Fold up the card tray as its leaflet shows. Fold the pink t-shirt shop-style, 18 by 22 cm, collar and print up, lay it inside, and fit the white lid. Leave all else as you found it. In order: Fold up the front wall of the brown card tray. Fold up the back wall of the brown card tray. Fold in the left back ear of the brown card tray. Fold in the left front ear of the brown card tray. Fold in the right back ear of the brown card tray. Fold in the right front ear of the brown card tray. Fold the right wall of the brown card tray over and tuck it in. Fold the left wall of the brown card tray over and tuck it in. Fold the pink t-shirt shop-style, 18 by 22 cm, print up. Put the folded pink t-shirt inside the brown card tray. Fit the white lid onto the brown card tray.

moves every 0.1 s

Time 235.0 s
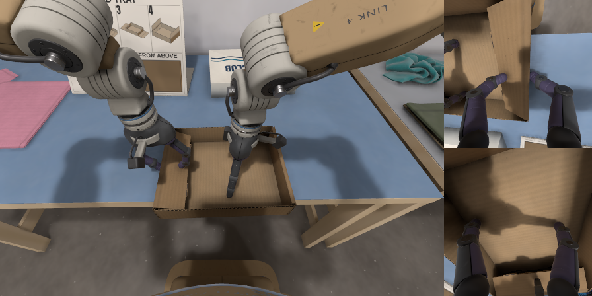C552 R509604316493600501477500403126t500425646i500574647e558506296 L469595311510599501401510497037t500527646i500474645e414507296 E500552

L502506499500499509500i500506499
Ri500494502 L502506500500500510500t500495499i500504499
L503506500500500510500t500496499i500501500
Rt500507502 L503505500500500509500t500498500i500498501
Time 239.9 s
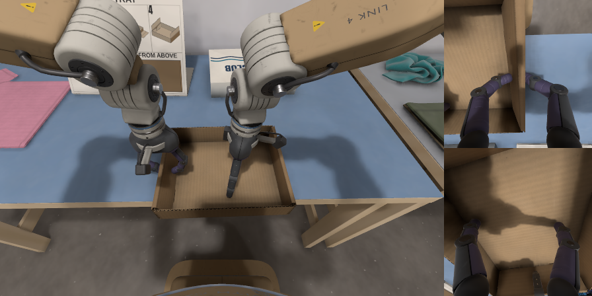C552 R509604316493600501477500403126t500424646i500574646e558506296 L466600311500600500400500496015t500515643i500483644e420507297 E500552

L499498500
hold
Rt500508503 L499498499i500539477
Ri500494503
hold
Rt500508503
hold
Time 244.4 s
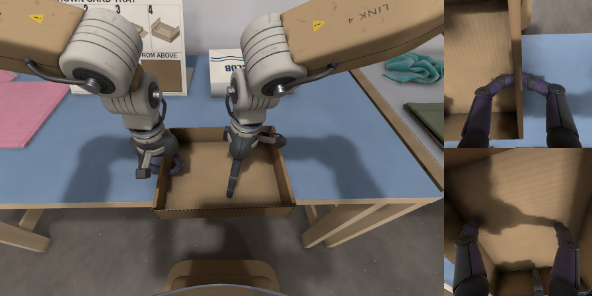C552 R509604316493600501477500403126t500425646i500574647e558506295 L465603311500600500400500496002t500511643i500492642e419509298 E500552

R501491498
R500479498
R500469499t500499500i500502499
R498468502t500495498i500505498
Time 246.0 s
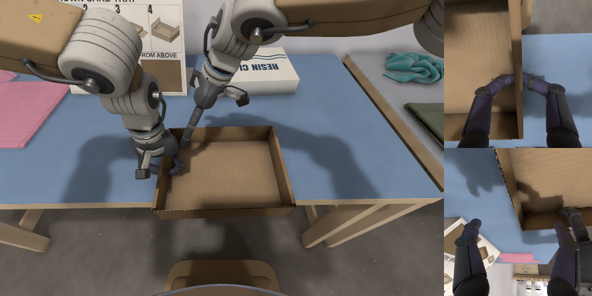C552 R480585339458590512478503402126t500426646i500574646e555508295 L465603311500600500400500496002t500511643i500492642e419509297 E500552

R473507514503500510500 Lt500476487i500532479
R479505512503501508500
R486503508502501506500
R492501503501500504500
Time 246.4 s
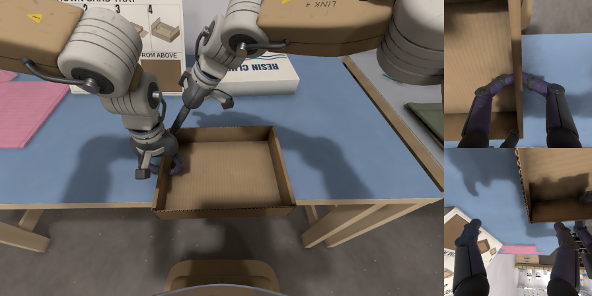C552 R471587344449585515477503403126t500426646i500574646e551515297 L465603311500600500400500496002t500511643i500492642e419509297 E500552

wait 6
R501499498
hold
hold
hold
Lt500481490i500527484
R500500499 Lt500484492i500523487
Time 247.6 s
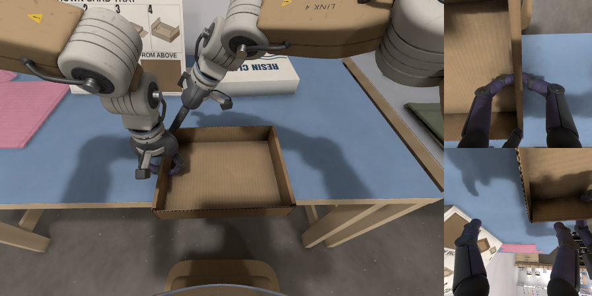C552 R471587344448584515478504403126t500426646i500574646e551515297 L465603311500600500400500496002t500511643i500492642e419509297 E500552

R499501499 Lt500486494i500520490
R499502498 Lt500488495i500518492
R500502498 Lt500489495i500516492
R500501498 Lt500489495i500515493
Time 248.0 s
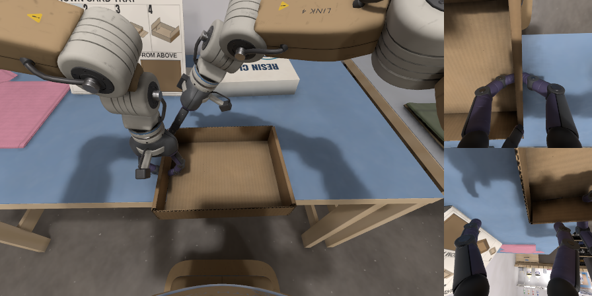C552 R470588344448584515478503403126t500426646i500574646e550516297 L465603311500600500400500496003t500512644i500491642e419509297 E500552

R500501499 Li500514494
R500502499 Lt500490496
R501503498 Li500513494
R501503498 Lt500489496i500515493
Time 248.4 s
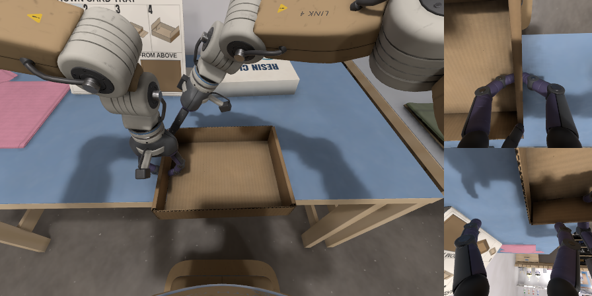C552 R470589344448584514478503403126t500426646i500575646e550517297 L465603311500600500400500496004t500512644i500491643e419509297 E500552

R501504498i500499501
R500505498
R500506498i500498501
R500507497
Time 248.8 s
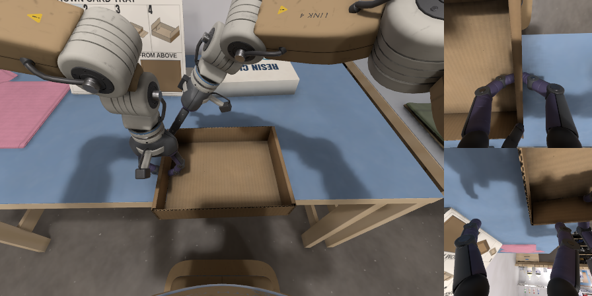C552 R470589344447584514477501403126t500426646i500576646e550518298 L465603311499600500400499496004t500512644i500491643e419509297 E500552

R500508497 Li500515494
R500509497i500496502
R500509497
R500510496
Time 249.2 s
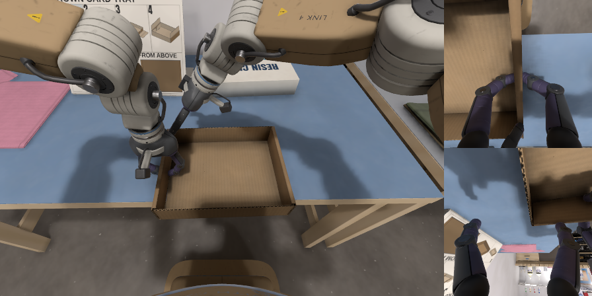C552 R470590345446584512477500403126t500425646i500576646e550519298 L465603311499600500400499496004t500512644i500491643e419509297 E500552

R500511496i500495502
R499512496i500494502
R500498499501500500500 L500499499
Ri500493503
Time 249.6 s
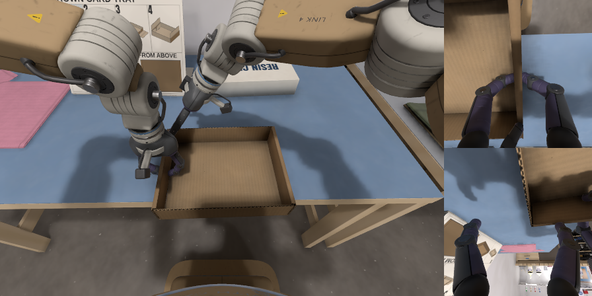C552 R471590344446583510477496403126t500425646i500574646e550519298 L465603311500600500400499496004t500511644i500491644e419509297 E500552

Ri500496502
Ri500501500
Ri500502499 Lt500490496i500516492
hold
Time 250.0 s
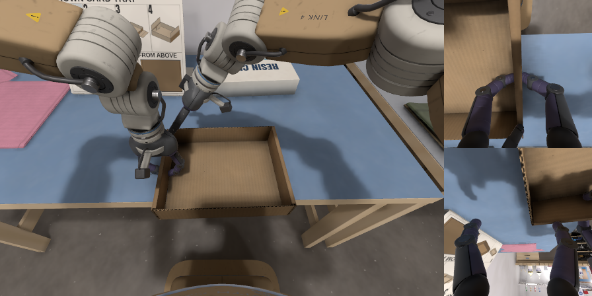C552 R470590345446583512477499403126t500426646i500572647e550519298 L465603311500600500400500496004t500511644i500491644e419509297 E500552

Ri500502499 E507498
Ri500502499 E528493
Ri500502499 E560484
E594475
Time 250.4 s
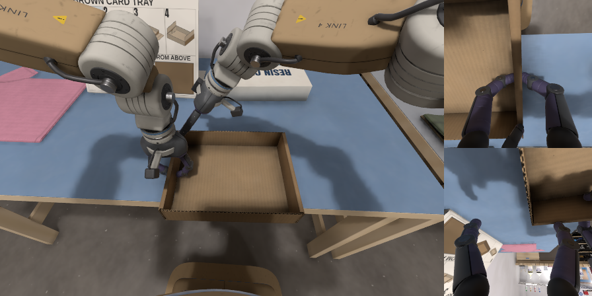C551 R482590347447583518467499406126t500426646i500574647e557519292 L473604313500600500400500506004t500511644i500491644e426509304 E506550

Ri500502500 E622467
E638462
E642461
E632463
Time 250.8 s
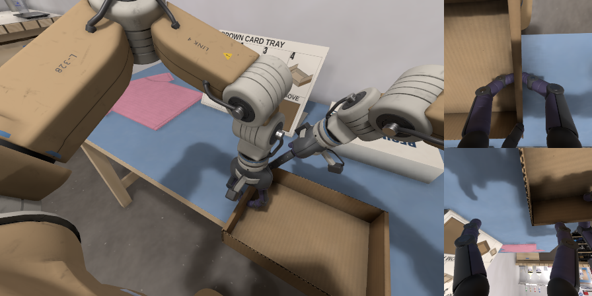C542 R546593336465583543422499437126t500426646i500576646e581522251 L521607313500600500419500558004t500511644i500491644e476512330 E538542

R500499498500500500500i500499500 E612469
E580478
Ri500499500
Ri500499500
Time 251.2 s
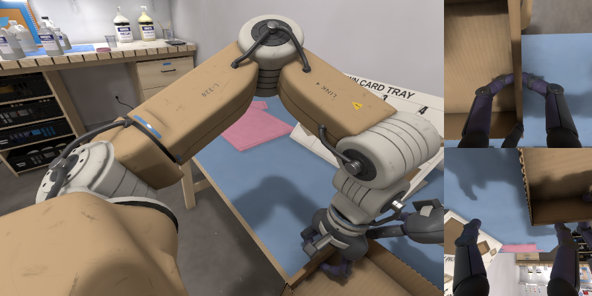C535 R584596308484583553404499473126t500425646i500575646e583525216 L553609296500600500448500585004t500511644i500491644e518515330 E561535

hold
Ri500498500
Lt500491496i500517491
Ri500498501
hold
R499497499 Lt500485493i500525485
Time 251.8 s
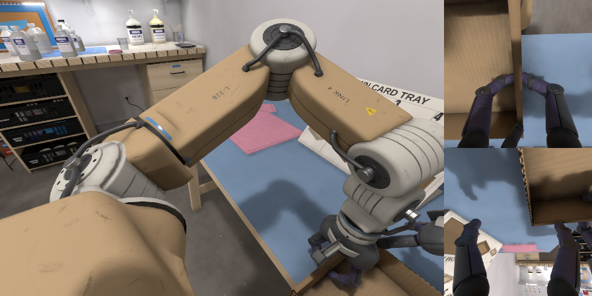C535 R586596306485583553403499475126t500425646i500574646e583525214 L554609295500600500450500587004t500511644i500491644e521515329 E562535

R499490499 Lt500475486i500536474
R500484497 Li500536473
R501480492499501500500 Lt500474485i500537472
R503480486498503500500t500502501i500498501 Lt500474485
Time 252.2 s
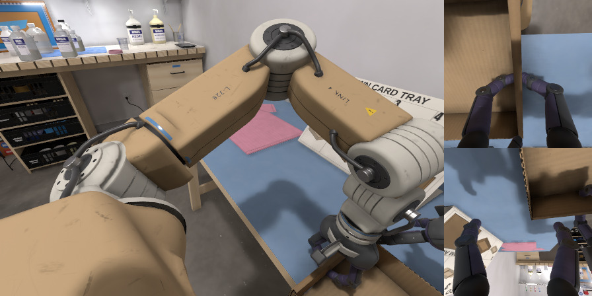C535 R587591305486584553403499476126t500425646i500573647e583521212 L554610295500600500450500587002t500510644i500491643e520515329 E562535

R505484479495506501500t500508503i500489504
R507488474493508502500t500505500i500496500
R507492471493508502500
R508494470493508501500t500501498i500502497
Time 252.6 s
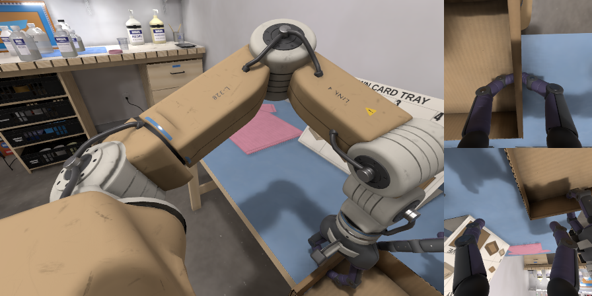C535 R590586295490588547401496486119t500431647i500567648e585515206 L554610295500600500450500587002t500510644i500491643e521515329 E562535

R509494469493509501500t500502499i500499498
R508494469493509502500t500507502i500490502 L500499499
R508494469493508502500t500502500i500498500 L502499500
R508495470492508501500t500503500i500496500 L505499502
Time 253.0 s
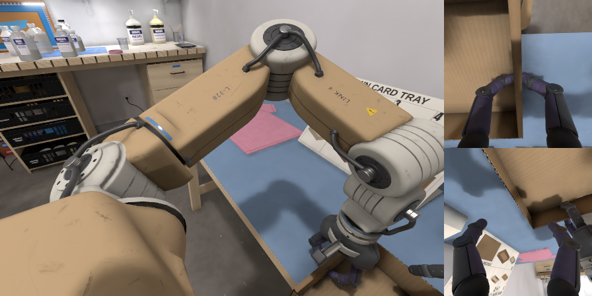C535 R594584282494592540400493500109t500436647i500562648e588511199 L555610295500600500450500587002t500510644i500491643e521515329 E562535

R508495470492509501500t500501499e499489490 L507499504
R508494470493509502500t500502499i500497499 L509499505
R508494469493508502500t500503499i500497499 L510499506
R508495469492508501500t500504500i500496500 L510499506
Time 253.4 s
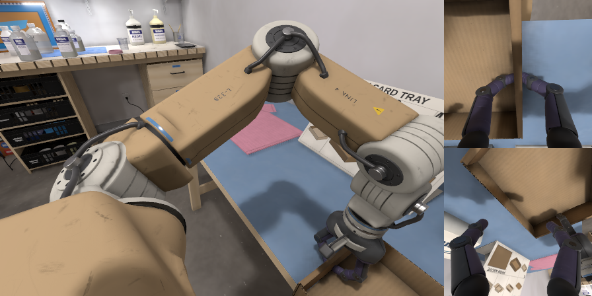C535 R598582269496595531401491514104t500439646i500559647e588506193 L559609298499600500450500587002t500510644i500491643e521516329 E562535

R509495469492509501500t500504500 L509499505
R508495470493509501500t500503500i500495500 L509499505
R508496470495510501500t500503500 L509499505
R508498469495512501500t500503500i500496500 L509499505
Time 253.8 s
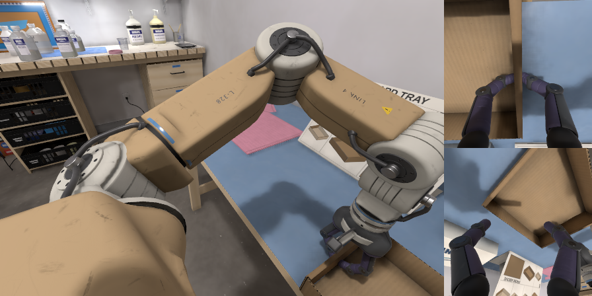C535 R602580255498598522405492529094t500443646i500554647e589504186 L563609300499600500450499587002t500510644i500491643e522516328 E562535

R509499469496512501500t500503500i500495500 L509499505
R509499469496512501500t500498500i500495500 L510498506
R508498470496512501500i500495500 L509498506
R508498469496512501500i500495500e501496485 L509499506
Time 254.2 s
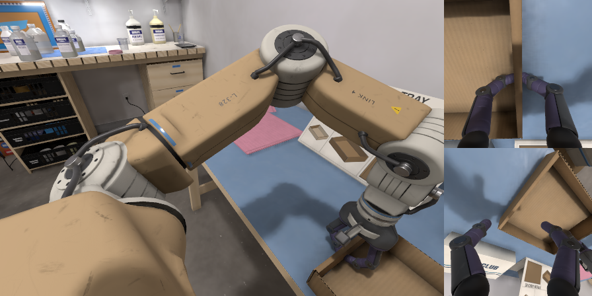C535 R606580242500599517412493546089t500443646i500549647e591503177 L567609303499600500450499587002t500510644i500491643e523517326 E562535

R508499470496512501500i500495500 L509499505
R509499469496512501500t500512501i500487500 L510498505
R509499469496512501500t500506500i500498500 L509499506
R509499469496512501500t500513500i500495500 L509499506t500475486i500538471
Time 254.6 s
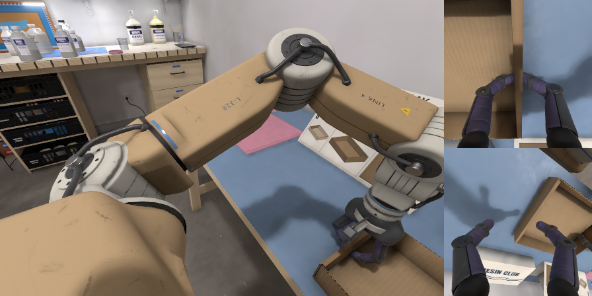C535 R610580229501599511422494562073t500450646i500540647e592502169 L572610306499600500450499587002t500510644i500491643e525518324 E562535

R509499470496512501500t500510500e498496489 L509498505
R508499470496512501500t500509500i500495500e496493490 L509498505
R508498470496512501500t500507500i500495500e497496490 L506499504
R508498470496513501500i500495500 L503499503
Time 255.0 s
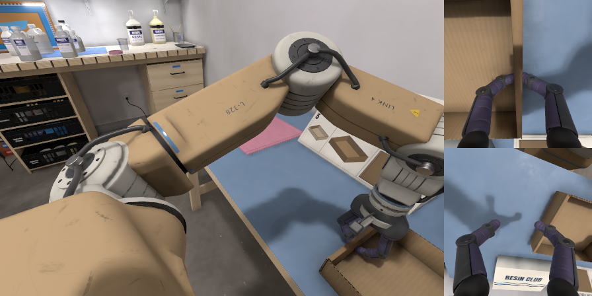C535 R615581216501600506434496575059t500461646i500537647e591500162 L576610308499600500450499587002t500510644i500491643e527519322 E562535

R508499470496513501500t500505500i500495500
R508499473496511501500t500505500i500495500
R506499479497508501500t500505500
R503498486497506500500t500508498i500488497e498497500
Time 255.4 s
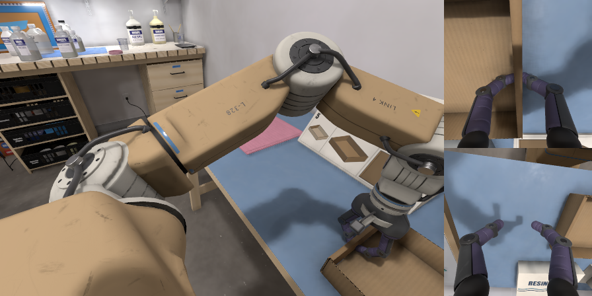C535 R618581204500600501447499585047t500467646i500531647e591501157 L576609308500600500450499587002t500510644i500491643e527519322 E562535

R501498493t500502500i500499500e498496503
Re499498504
R498499500500500500500
hold
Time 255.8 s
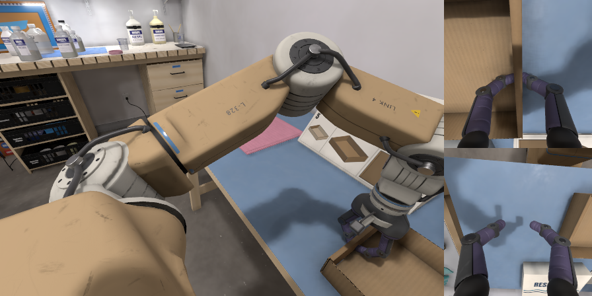C535 R619581202500600500450500587043t500469646i500529647e590500157 L576610308500600500450499587002t500510644i500491643e527519322 E562535

hold
R499498501
R498498502 L498499501
hold
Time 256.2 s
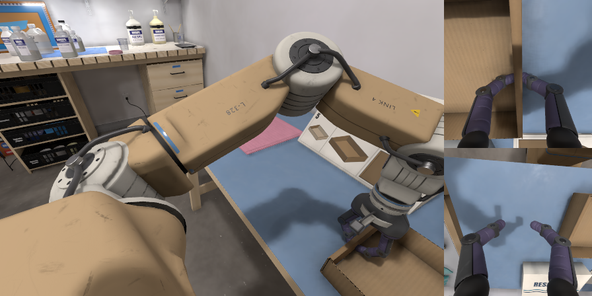C535 R619580203500600500450500587044t500469646i500530647e590500157 L576610308500600500450499587002t500510644i500491643e527519322 E562535

hold
L498498500
hold
Lt500478489i500534476
Lt500491496i500516492
Lt500501500i500499500
Lt500502500i500498500
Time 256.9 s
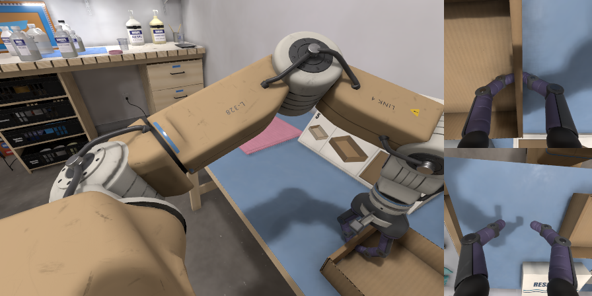C535 R619580203500600500450500586044t500469646i500530647e590500157 L576609308500600500450499587006t500512645i500490644e527519322 E562535

Lt500502500i500498500
hold
Lt500502500i500498500
Lt500505500i500494501
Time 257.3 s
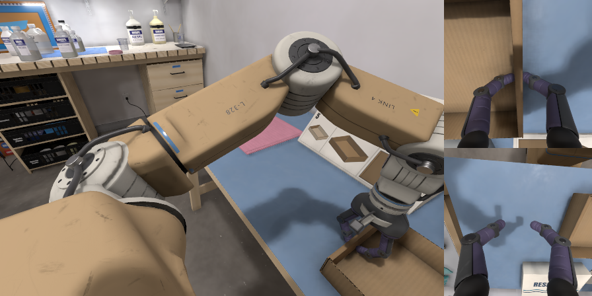C535 R619580203500600500450500587044t500469646i500530647e590500157 L576609308500600500450500587011t500515645i500487644e527519322 E562535

Lt500506501i500493502
Li500494502
Lt500505501i500494502
L498495500
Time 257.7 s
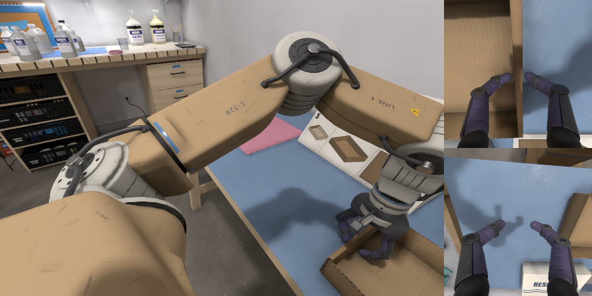C535 R619580203500600500450500586044t500469646i500530647e590500157 L576609308500600500450500587025t500522646i500479646e527519322 E562535

L498490500t500504500i500496500
L499484500t500504500i500495500
L499478500i500497500
L498476500t500504500i500495500
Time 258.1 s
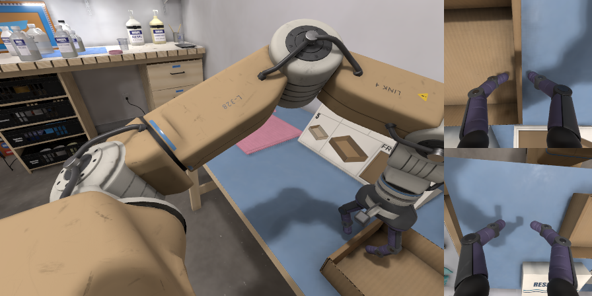C535 R619580203500600500450500586044t500469646i500530647e590500157 L576602308500600500450500587034t500526646i500475647e525515322 E562535

L498475501
L496477503t500504500i500495500
L492479505t500503500e493486499
L486483511
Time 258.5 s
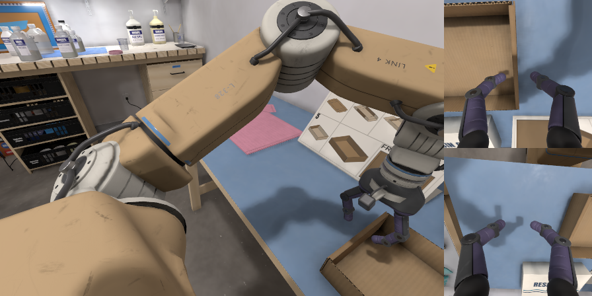C535 R619581203500600500450500586044t500469646i500530647e590500157 L574593310500600500450500587043t500530646i500470647e522509322 E562535

L480487518
L475490521
L473490523
L474490523
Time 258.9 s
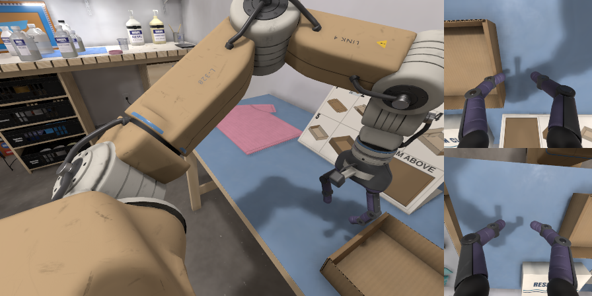C535 R619581203500600500450500586044t500469646i500530647e590500157 L564589319500600500450500587044t500531646i500470647e513505331 E562535

L474490522
L474491522
L473491522
L473490523e475494513
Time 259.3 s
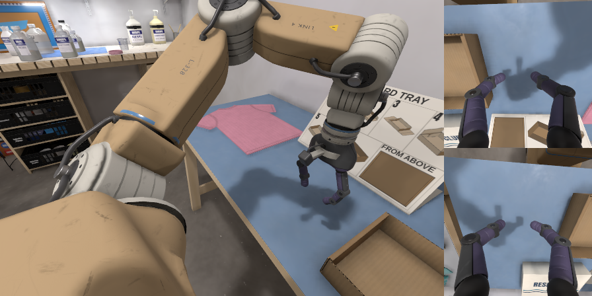C535 R619580203500600500450500587044t500469646i500530647e590500157 L553585329500600500450500587044t500531646i500470647e502503339 E562535

L474491523e476495511
L474491522e476497511
L474491522e477496508
L478492519e480493503
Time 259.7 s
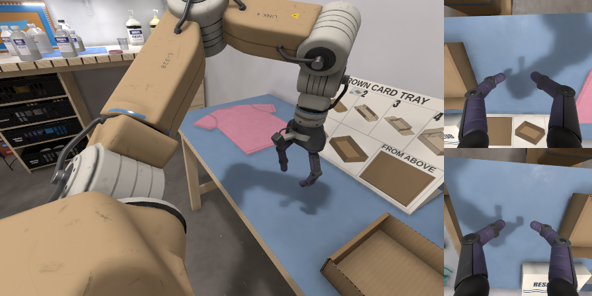C535 R619580203500600500450500587044t500469646i500530647e590500157 L543581339500600500450500587044t500531646i500470647e490501344 E562535

L483493513e486494501
L490495507e494497500
hold
hold
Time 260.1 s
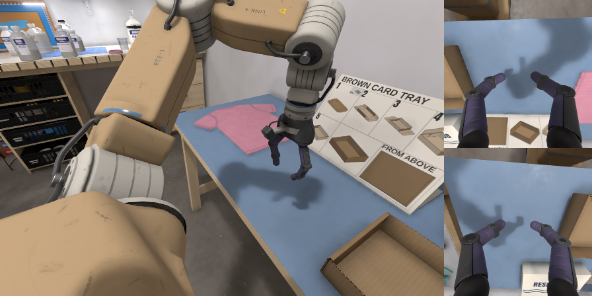C535 R619580203500600500450500587044t500469646i500530647e590500157 L540580342500600500450500587044t500531646i500470647e486499344 E562535

hold
hold
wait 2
L500499499
hold
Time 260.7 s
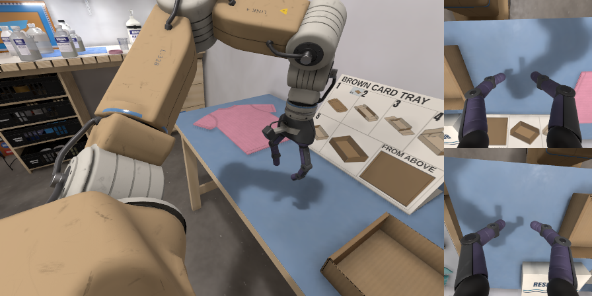C535 R619580203500600500450500586044t500469646i500530647e590500157 L540580342500600500450500587044t500531646i500470647e486499344 E562535

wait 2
E495501
E477504
E447509
E413514
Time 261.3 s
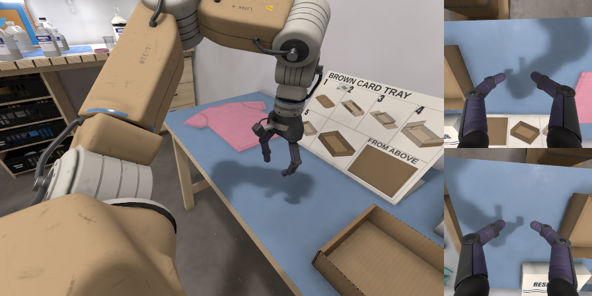C536 R620580213500600500443500582044t500469646i500530647e596499165 L530580345500600500443500582044t500531646i500470647e476499343 E557536

E383519
E364522
E356523
E363522
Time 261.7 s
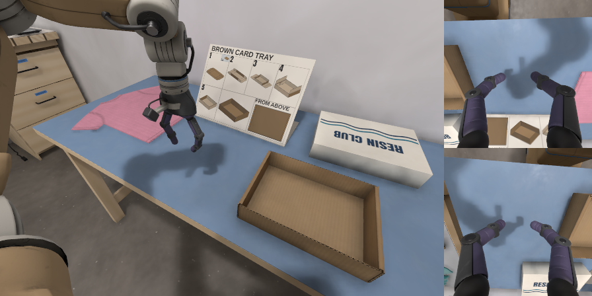C541 R611578278500600500409500541044t500469646i500530647e614497224 L465578345500600500409500541044t500531646i500470647e420497315 E526541

E383519
E413514
hold
hold
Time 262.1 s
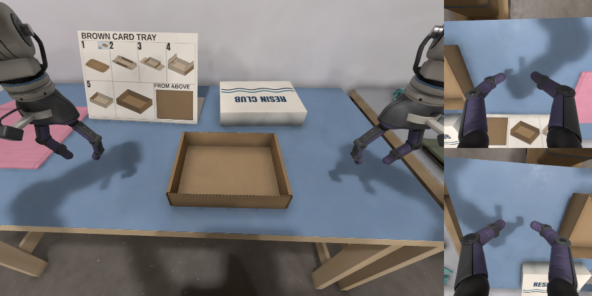C545 R580577321500600500400500499044t500469646i500530647e605496273 L420576321500600500400500499044t500531646i500470647e391495275 E502545

hold
hold
hold
hold
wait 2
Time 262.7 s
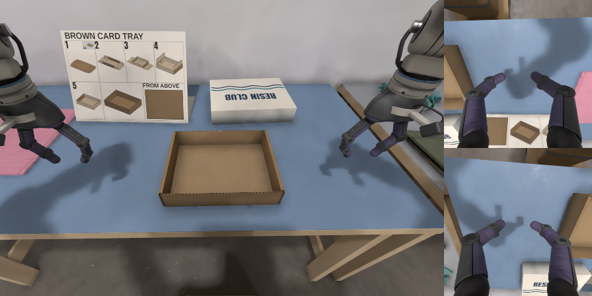C545 R577576323500600500400500496044t500469646i500530647e604496276 L417576319500600500400500497044t500531646i500470647e390495272 E500545

B501504500
B502510500
B503516500
B504522500
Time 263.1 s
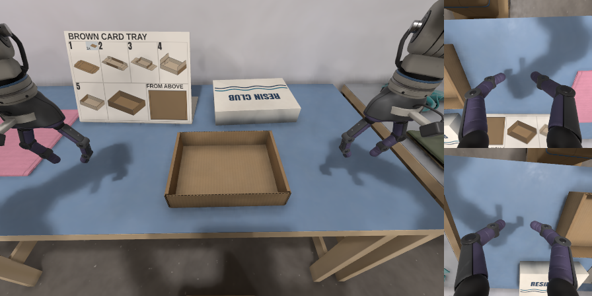C545 R577577323500600500400500496044t500469646i500530647e605496276 L417576319500600500400500497044t500531646i500470647e390495272 E500545

R498498499 B506529500
B507535500
B508540500
B509547500
